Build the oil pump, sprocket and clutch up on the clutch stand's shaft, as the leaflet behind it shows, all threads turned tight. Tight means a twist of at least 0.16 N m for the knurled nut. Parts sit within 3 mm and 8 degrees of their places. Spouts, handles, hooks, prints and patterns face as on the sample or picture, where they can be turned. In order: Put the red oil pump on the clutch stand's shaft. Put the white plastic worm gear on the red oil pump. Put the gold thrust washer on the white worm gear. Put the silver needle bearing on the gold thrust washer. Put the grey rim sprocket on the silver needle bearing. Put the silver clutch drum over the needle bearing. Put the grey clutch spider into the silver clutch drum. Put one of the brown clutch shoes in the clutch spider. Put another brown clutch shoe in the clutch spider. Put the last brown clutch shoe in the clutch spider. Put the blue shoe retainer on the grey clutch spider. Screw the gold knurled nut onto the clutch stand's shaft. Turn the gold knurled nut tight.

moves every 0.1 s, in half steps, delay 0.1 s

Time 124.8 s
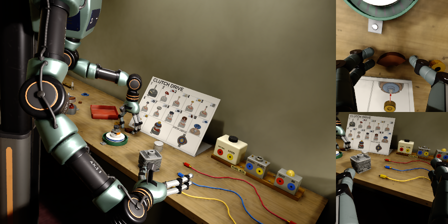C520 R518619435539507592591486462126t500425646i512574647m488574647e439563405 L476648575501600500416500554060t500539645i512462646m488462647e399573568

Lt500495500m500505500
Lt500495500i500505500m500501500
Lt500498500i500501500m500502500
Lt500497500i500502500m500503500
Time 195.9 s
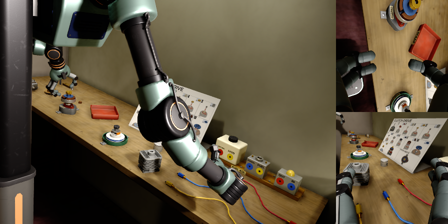C520 R545619478467507594593486534126t500425646i512574647m488574647e508563403 L398613574508588547569461561051t500535631i512466633m488467633e323546511

hold
hold
hold
hold
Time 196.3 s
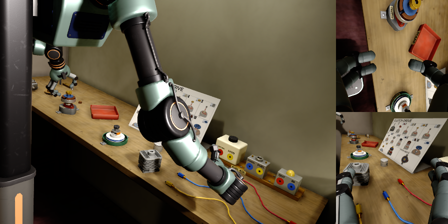C520 R545619478467507594593486534126t500425646i512574647m488574647e508563403 L398613574508588547569461561051t500535631i512466633m488467633e323546511

hold
hold
hold
hold
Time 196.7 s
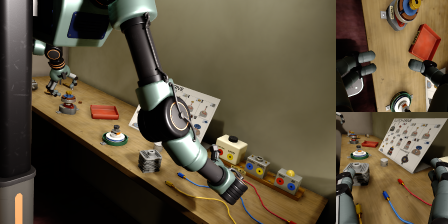C520 R545619478467507594593486534126t500425646i512574647m488574647e508563403 L398613574508588547569461561051t500535631i512466633m488467633e323546511

done
